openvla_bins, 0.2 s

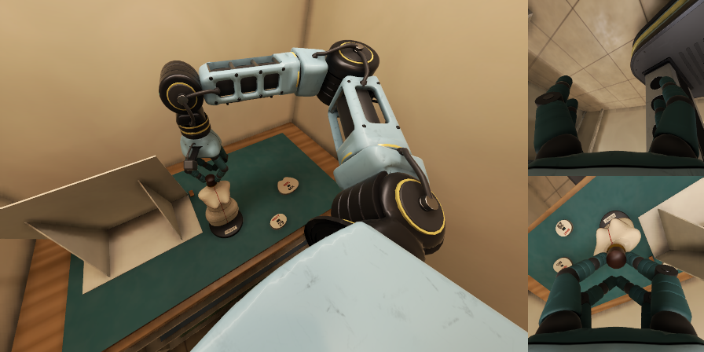R -140 -9 469, 0 64 77, -100 2 -2, 18, tips 18 -17 131, 19 18 131, -19 5 127, -19 -5 127. L -110 909 513, 39 73 56, 8 -64 77, 112, tips 19 66 131, 19 -66 131, -19 -66 131, -19 66 131. Base. Head -46 50. Camera 1479, 0 -64 -77

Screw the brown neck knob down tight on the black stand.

130 128 128 128 143 146 8 128 128 128 128 128 128 128 128 128 128 128 128 128 128 128 128 128 128 255 128 128 128 128 128 128 128 128 128 128 128 128 128 128 128 128 128
